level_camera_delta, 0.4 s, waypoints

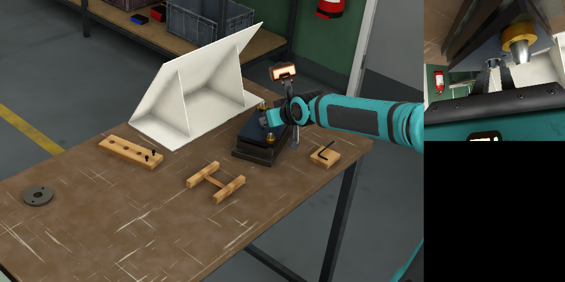R 215 929 1433, -37 63 68, -88 0 -47, 21. Camera 1831, 3 58 82, 100 -6 0

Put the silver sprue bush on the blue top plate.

R500501500500500500511
